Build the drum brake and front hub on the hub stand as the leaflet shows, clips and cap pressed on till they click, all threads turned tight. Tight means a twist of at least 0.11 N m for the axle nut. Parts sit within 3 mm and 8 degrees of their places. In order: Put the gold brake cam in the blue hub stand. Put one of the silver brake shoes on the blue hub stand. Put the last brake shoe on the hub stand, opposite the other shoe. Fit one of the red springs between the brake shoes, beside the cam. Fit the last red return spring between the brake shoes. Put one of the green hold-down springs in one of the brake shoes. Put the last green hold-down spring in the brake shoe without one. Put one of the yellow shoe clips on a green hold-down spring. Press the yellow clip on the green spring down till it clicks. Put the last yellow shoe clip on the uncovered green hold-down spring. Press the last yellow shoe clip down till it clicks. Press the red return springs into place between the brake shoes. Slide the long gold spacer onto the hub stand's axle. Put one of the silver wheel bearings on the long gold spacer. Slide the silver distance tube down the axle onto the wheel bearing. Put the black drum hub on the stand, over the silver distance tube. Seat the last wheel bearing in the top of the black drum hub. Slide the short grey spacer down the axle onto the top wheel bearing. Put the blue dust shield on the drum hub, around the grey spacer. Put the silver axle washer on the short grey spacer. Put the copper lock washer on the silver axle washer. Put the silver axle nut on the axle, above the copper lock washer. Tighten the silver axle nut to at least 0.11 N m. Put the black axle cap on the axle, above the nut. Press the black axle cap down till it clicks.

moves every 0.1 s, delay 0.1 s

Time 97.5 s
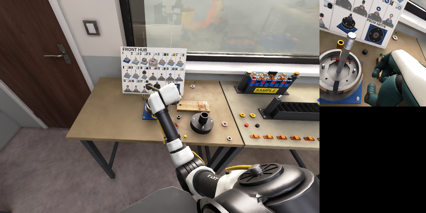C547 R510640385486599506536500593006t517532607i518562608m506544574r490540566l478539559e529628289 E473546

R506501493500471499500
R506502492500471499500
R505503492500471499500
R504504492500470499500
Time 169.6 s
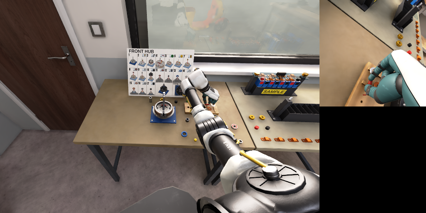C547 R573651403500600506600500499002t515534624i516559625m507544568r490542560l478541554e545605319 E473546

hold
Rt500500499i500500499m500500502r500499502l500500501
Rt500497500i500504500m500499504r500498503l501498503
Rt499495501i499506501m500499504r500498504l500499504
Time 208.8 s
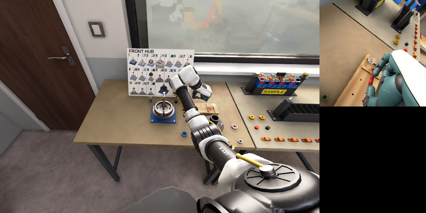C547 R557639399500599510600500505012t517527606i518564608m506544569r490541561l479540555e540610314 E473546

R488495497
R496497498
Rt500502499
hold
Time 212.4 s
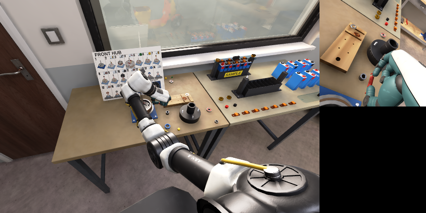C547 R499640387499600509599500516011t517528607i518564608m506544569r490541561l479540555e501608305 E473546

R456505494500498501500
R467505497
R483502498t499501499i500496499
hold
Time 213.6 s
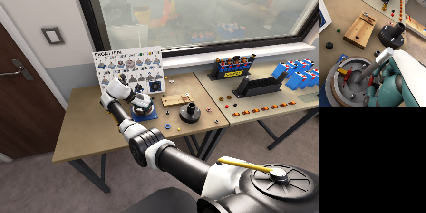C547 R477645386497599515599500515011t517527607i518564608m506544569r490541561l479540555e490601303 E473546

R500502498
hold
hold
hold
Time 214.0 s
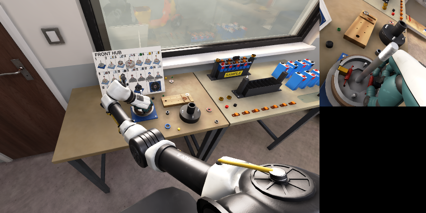C547 R477647386498599515599500515011t517527607i518564608m506544569r490541561l479540555e490601303 E473546

hold
R499498499500501500500
hold
hold
R500499499
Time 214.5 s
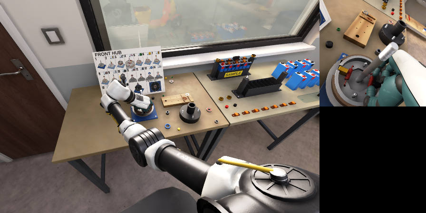C547 R477647386498599515599500514011t517527607i518564608m506544569r490541561l479540555e490601304 E473546

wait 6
R500499498
R501499498
hold
hold
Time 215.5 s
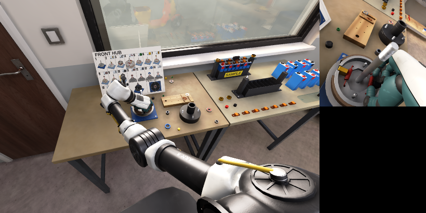C547 R478647386498599515599500514011t517527607i518564608m506544569r490541561l479540555e490601304 E473546

hold
hold
R499499499
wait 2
Rt501501500i501498499
Rt500501500i500499500
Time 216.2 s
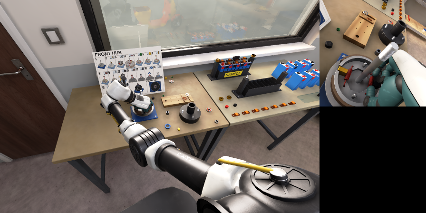C547 R478647386498599515599500514011t517527607i518564608m506544569r490541561l479540555e490601304 E473546

Rt500499500i500501500
Rt499496500i499503500
Rt499495500i499504500
Rt499498500
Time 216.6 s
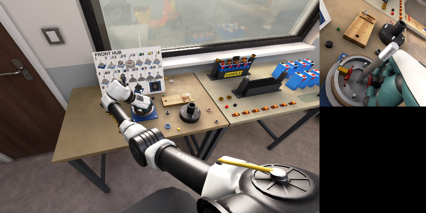C547 R477647386498599515599500514013t517526607i518564608m506544569r490541561l479540555e490601304 E473546

Ri500503500
hold
Ri500502500
R501495498
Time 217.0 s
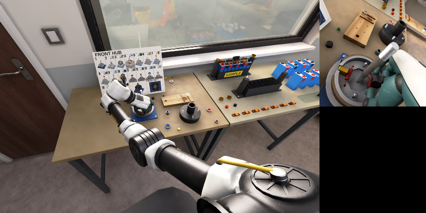C547 R477647386498599515599500514017t516524607i517568608m506544569r490541561l479540555e490601304 E473546

R501490498500499500500
R500488496502495500500i499502500m500500501r500500501l500500501
R499490495503492500500t501500500i500501500m500500503r500500502l500500502
R499494495502494500500m500500504
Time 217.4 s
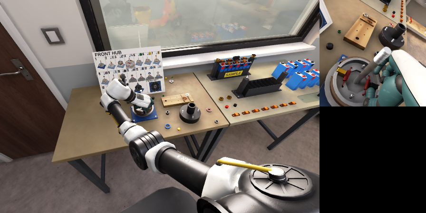C547 R478645385497599516598500519017t516524607i517570608m506544569r490541562l479540556e490602302 E473546

Ri500499500m500500504r500500502l500500502
R500498499500499500500r500500502
Rr500500502
Rl500500501
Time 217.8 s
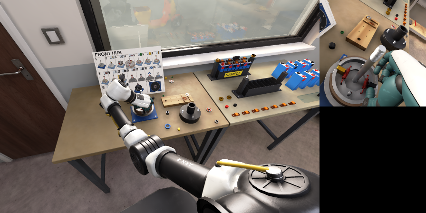C547 R478644385496599517597500523017t517524607i517569608m506544574r490541564l478540558e491605299 E473546

R501498498500499500500t501505500i501495500m500500501r500499502l501499501
R510496499499492500500t501504499i501496499m499500500r500499500
R520494500498484499500t500504500i500497500r500500501
R528492500497478498500t500504498i500496498m500500499r500500499l500500499
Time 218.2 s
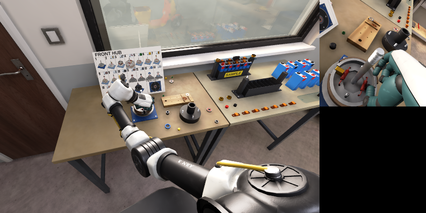C547 R482643385495599515594500534011t517528606i518565607m506544574r490540566l479539559e494609297 E473546

R531491500496475498500t500501500i500499500m500500501r500500501l500501500
R532490500496473497500t500502499i501495499m501500500r500500499
R533490500496473497500t500498501i500501501m500500501r500500501l500500501
R532490500497473496500t500499501
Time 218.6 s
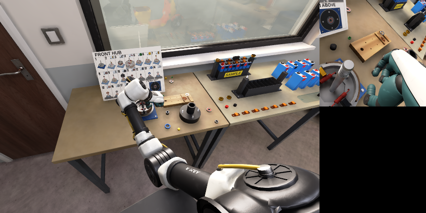C547 R493640385494600508578500563007t517530606i518562607m506543574r490540566l479540559e501616294 E473546

R532490500497473496500
R531490500497473496500
R532490500498473496500
R532491500498472496500
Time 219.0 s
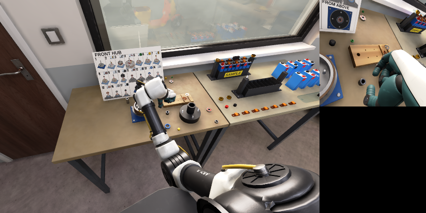C547 R507636385498600501547500588010t517529607i518565608m506543574r490540566l478539560e515623294 E473546

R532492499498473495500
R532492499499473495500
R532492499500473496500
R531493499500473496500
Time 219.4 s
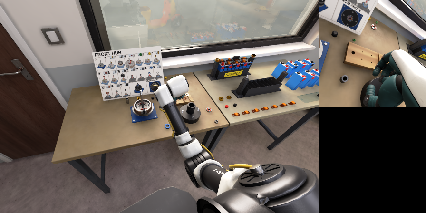C547 R521634386504600500509500600010t517529607i518565608m506543574r490540566l478539560e535625295 E473546

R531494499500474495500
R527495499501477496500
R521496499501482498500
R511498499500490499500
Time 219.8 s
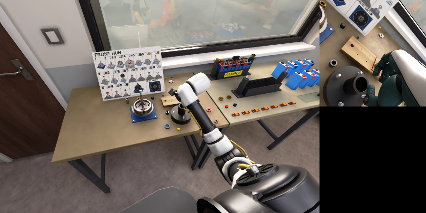C547 R533632386511599503474500596010t517529607i518565608m506543574r490540566l478539560e561620296 E473546

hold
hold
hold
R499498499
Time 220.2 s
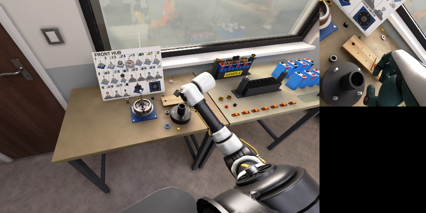C547 R535632386511599503468500595010t517529607i518565608m506543574r490540566l478539560e569617296 E473546

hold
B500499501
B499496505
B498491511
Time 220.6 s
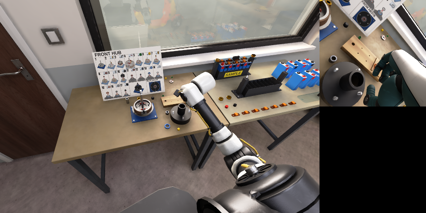C547 R535632386511599503468500595010t517529607i518565608m506543574r490540566l478539560e569617296 E473546

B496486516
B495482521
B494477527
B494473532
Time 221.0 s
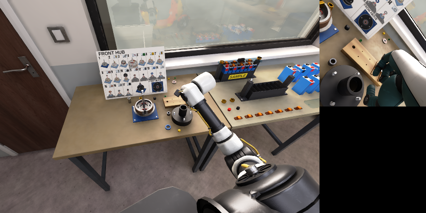C547 R536632386511599503468500595010t517529607i518565608m506543574r490540566l478539560e569617295 E473546

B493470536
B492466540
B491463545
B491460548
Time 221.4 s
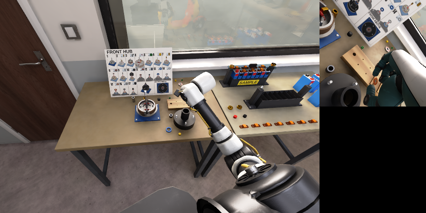C547 R536632386511599503469500595010t517529607i518565608m506543574r490540566l478539560e569617294 E473546

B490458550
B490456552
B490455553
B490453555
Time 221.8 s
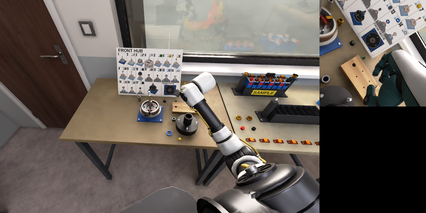C547 R535632386511599503469500595010t517529607i518565608m506543574r490540566l478539560e568617294 E473546

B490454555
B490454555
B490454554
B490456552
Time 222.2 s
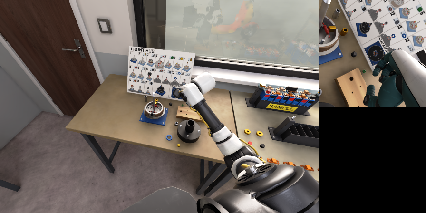C547 R535632386511599503469500595010t517529607i518565608m506543574r490540566l478539560e568617294 E473546

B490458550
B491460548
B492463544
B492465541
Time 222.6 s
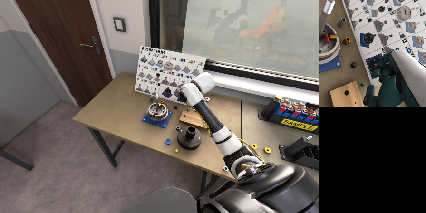C547 R535632386511599503469500595010t517529607i518565608m506543574r490540566l478539560e567617294 E473546

B492469537
B493473532
B494477528
B495481523
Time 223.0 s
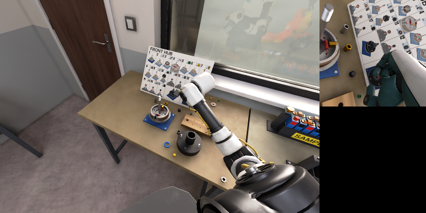C547 R535632385511599503469500595010t517529607i518565608m506543574r490540566l478539560e567617295 E473546

B497485517
B498490511
B499495506
hold
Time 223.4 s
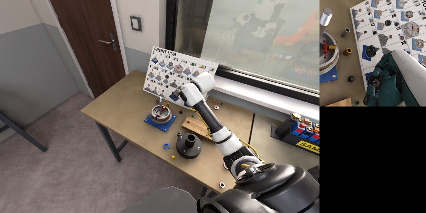C547 R535632385511599503468500595010t517529607i518565608m506543574r490540566l478539560e568617295 E473546

hold
hold
hold
R502500500500499500500
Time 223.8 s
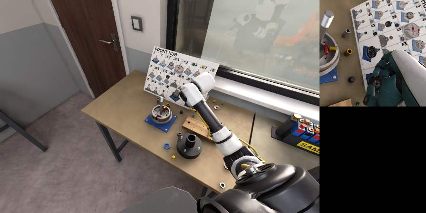C547 R535632386511599503469500595010t517529607i518565608m506543574r490540566l478539560e569617296 E473546

R508504500501492499500
R515510501501485498500
R521522501502480497500
R524533501502477497500
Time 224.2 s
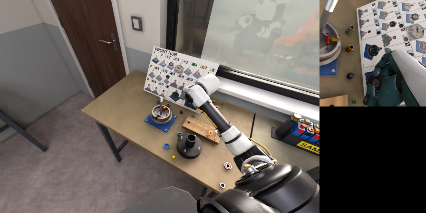C547 R541637386513599507452500587010t517529607i518565608m506543574r490540566l478539560e580612293 E473546

R525540501503476497500
R523540502503477498500
R518532502503481498500
R514522501502486499500
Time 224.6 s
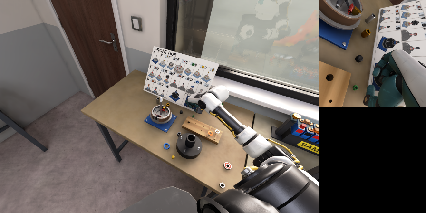C547 R550654388513598514426500568010t517529607i518565608m506543574r490540566l478539560e588607290 E473546

R507511500501493499500
hold
R499499499
hold
hold
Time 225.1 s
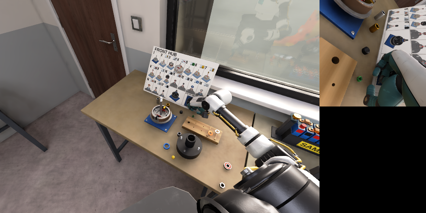C547 R552657388513598516422500563010t517529607i518565608m506543574r490540566l478539560e589606290 E473546

hold
hold
R498499500
hold
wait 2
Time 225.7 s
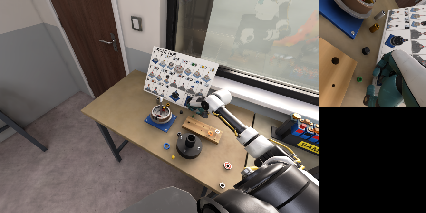C547 R552657388513598516422500563010t517529607i518565608m506543574r490540566l478539560e588607290 E473546

R496502495
R494506491
R494508491
R496507495
R498507498
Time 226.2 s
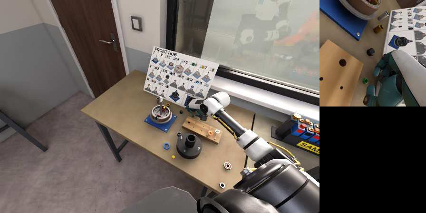C547 R551660386513598516422500563010t517529607i518565608m506543574r490540566l478539560e588608288 E473546

R499507500
R499504500500499500500
hold
R500498499500500500500
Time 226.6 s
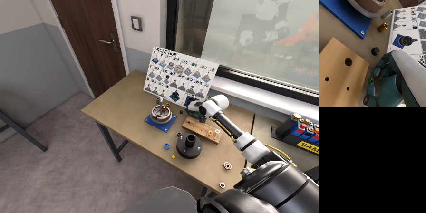C547 R550663385513598516422500563010t517529607i518565608m506543574r490540566l478539560e586610288 E473546

hold
Rt500505499i500495500
hold
Ri500495500
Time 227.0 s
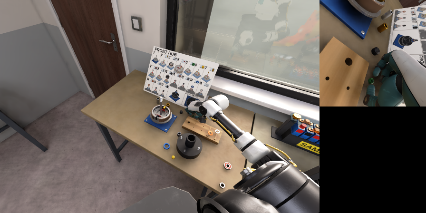C547 R550663385513598516422500563008t517530607i518564608m506543574r490540566l478539560e586610288 E473546

Rt500502500i500495500
Ri501495500
Rt500497500i500497500
Rt500499499i500499498m500500499r500500499l500500499
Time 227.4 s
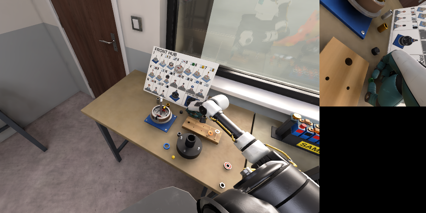C547 R550663385513598516422500563001t517534606i518558608m506543574r490540566l478539560e586610288 E473546

Rt500501498i500499498m500500497r500500497l501500497
Rt501503499i501497498
Rm500500497r500500497l501500497
Rm500500497r500500497
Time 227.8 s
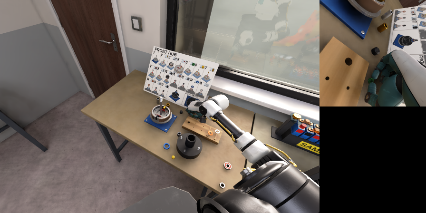C547 R550663385513598516422500563001t517534605i519557607m506543572r490540564l479539557e586610288 E473546

Rt500501500m500500497l500501498
Rm500500497r500501498
R498494498m500501498l500501499
R496485496
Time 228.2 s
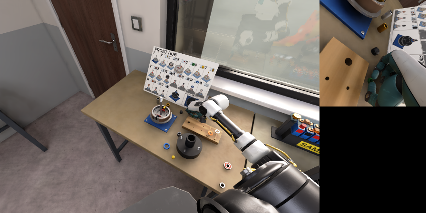C547 R550663385513598516422500563000t518534606i519556607m506543568r490540561l479540555e586610288 E473546

R488475490500499500500t500502499i500497499r500501499l500500499
R478470481500497500500
R469472473500492500500
R462479469500485500500
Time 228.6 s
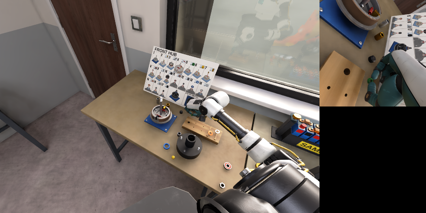C547 R544653380513598517420500560001t518534606i519556607m506544567r490541560l479540554e592606286 E473546

R458487467500480500500
R456495467500476500500
R456501468499474500500
R456506469499474501500
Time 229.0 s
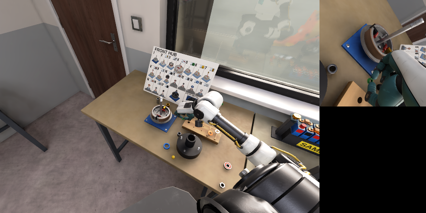C547 R527649367508598520406500534001t518534606i519556607m506544567r490541560l479540554e586612284 E473546

R455509470499475501500
R455512471500477500500
R455513473500481500500
R455515475499487500500
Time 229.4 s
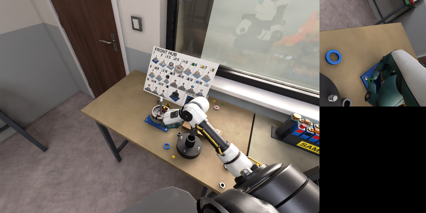C547 R511653356501598521400500503001t518534606i519556607m506544567r490541560l479540554e572623280 E473546

R459513479499494500500
R467509484500501500500
R479504490500504500500
R491501495
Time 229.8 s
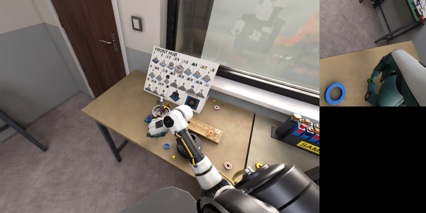C547 R494658347498598521400500492001t518534606i519556607m506544567r490541560l479540554e548633272 E473546

hold
hold
hold
R499502500
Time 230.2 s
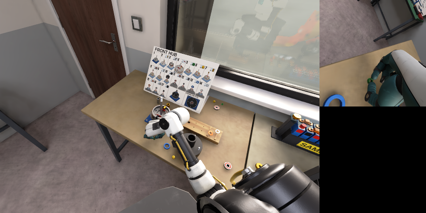C547 R492659346499598520400500495001t518534606i519556607m506544567r490541560l479540554e544634270 E473546

R498506500
R498508499
R498507499501500500500
hold
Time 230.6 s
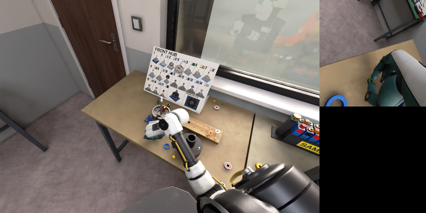C547 R492662346499598520400500495001t518534606i519556607m506544567r490541560l479540554e543634269 E473546

hold
Rt500501500i500499500
R500500500t500499500i500501500
Rt500496502i499503500
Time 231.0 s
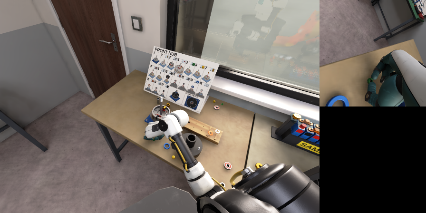C547 R492662346498598521400500495001t518534606i519556608m506544567r490541560l479540554e543634269 E473546

Rt500494502i499505500
R499499499t500494500i499507500m500500502r500500502l500500502
Rt500498499r500500503l501498503
Rm500500502r499501503
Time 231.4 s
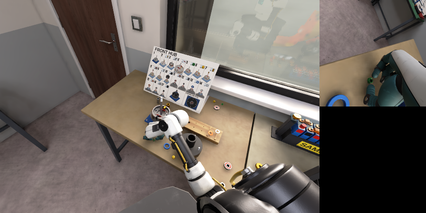C547 R492663346499598521400500495009t517529607i518561608m506544567r490541560l478540554e543634269 E473546

Rm500499505r500500502l500499503
Rt500501500r500500502l500500502
hold
Rm500500502r500499501l500501501
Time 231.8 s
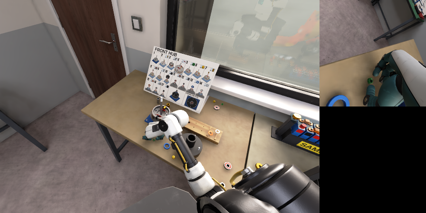C547 R492663346499598521400500495010t517529606i518565608m506543572r490541564l479538558e543634269 E473546

Rr500499501
R499497500500501500500r500499501
R499491500499502500500
R499484500497504500500r500500501
R500486500493511501500
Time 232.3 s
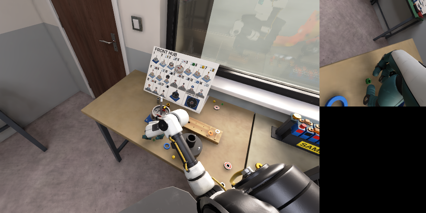C547 R492660346499598520400499497009t517529606i518565608m506543574r490540565l478539559e543634269 E473546

R501493501490518502500
R501497502488522503500
R501497502487523504500
R502497501488522504500
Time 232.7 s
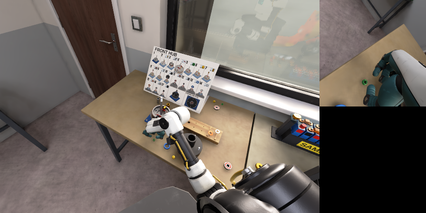C547 R492658347498600503404497527009t517529606i518565608m506543574r490540566l478539559e545633271 E473546

R502498501488522505500
R502498501489523507500
R503498500489523508500
R503498500490523508500
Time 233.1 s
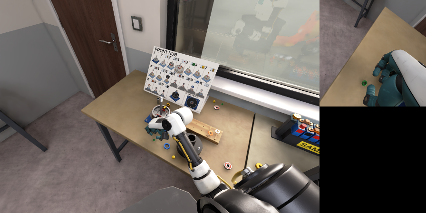C547 R493657346489599490416496554009t517529606i518565608m506543574r490540566l478539559e548633270 E473546

R503498500491522509500
R502499500493519508500
R502499500494515507500
R500499500497509504500
